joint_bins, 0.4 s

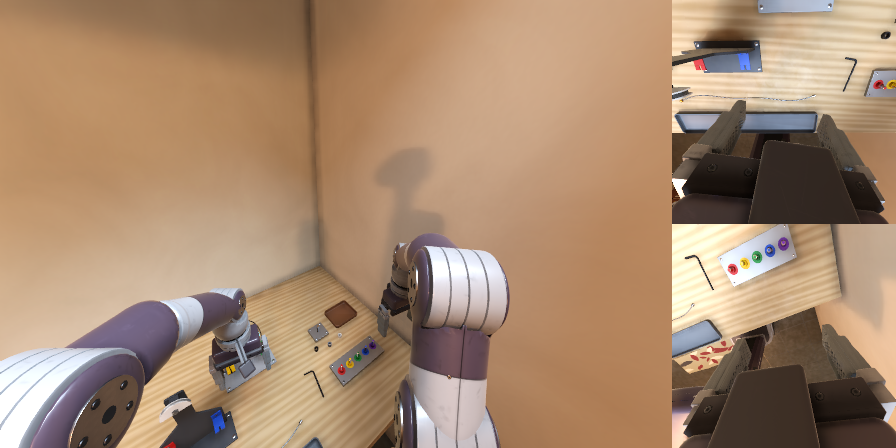R joints 35 10 5 110 0 55 -35, 342 -389 285, 0 0 -100, 0 -100 0, 94. L joints -26 17 13 97 0 53 26, 415 13 249, 0 0 -100, 0 -100 0, 94. Torso joints 712. Base. Camera 26 -44 818, 80 -39 -45, -44 -90 0

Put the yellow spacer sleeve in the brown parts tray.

128 127 128 129 128 128 128 255 128 127 128 129 128 127 128 255 128 179 85 149
